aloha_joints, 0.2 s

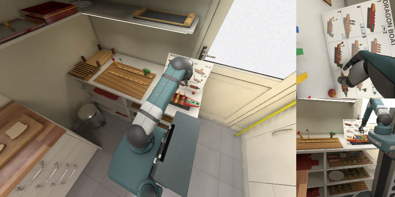R joints 100 58 78 7 -44, -73 -678 919, -44 -6 -90, 41 -90 -14, 14, tips 15 27 124, 15 67 126, 6 44 74. Torso joints 730. Base. Head -65 55. Camera -30 107 1671, 24 -52 -82, -91 -42 0
[1.746, 1.015, 1.369, 0.117, -0.772, 0.14, 0.015, 0.027, 0.124, 0.015, 0.067, 0.126, 0.006, 0.044, 0.074, 0.730, 0.000, 0.000, 0.000, -1.134, 0.961]

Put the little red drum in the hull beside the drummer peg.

[1.808, 1.044, 1.318, 0.139, -0.773, 0.14, 0.015, 0.026, 0.124, 0.015, 0.067, 0.126, 0.006, 0.044, 0.075, 0.730, 0.000, 0.000, 0.000, -1.134, 0.961]
